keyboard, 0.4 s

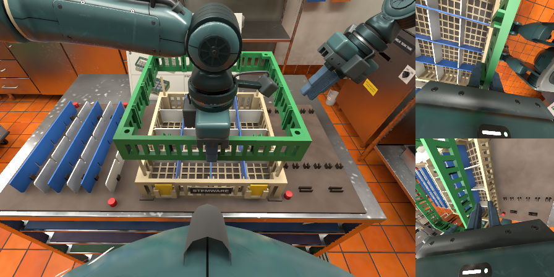R 244 290 411, -50 86 0, 86 50 -1, 15. L 7 309 245, 0 100 -1, -1 -1 -100, 17. Base. Head 0 48. Camera 504, 0 74 67, 100 0 0

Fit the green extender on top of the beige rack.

L> f5 s1 x17
